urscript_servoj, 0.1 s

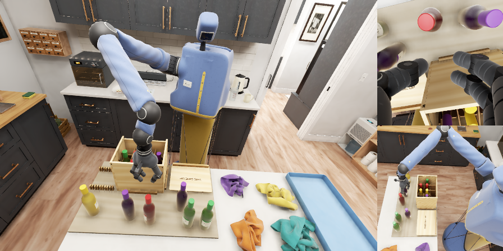R joints 118 11 -127 92 -58 26 -105, 815 5 310, -1 1 -100, 8 -100 -1, 33, tips 0 -29 177, 15 27 178, -15 27 178. Torso joints 857. Base. Camera 1250 305 1016, -77 -22 -59, -34 94 9
servoj([2.0517, 0.1993, -2.2176, 1.6090, -1.0085, 0.4601, -1.8359])
rq_move(200)
set_thumb([0.000, -0.029, 0.177])
set_index([0.015, 0.027, 0.178])
set_middle([-0.015, 0.027, 0.178])
set_torso([0.857])
set_base([0.000, 0.000, 0.0000])

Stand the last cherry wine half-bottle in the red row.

servoj([2.0330, 0.1364, -2.2410, 1.4986, -0.9932, 0.4942, -1.9613])
set_base([0.000, 0.000, 0.0005])
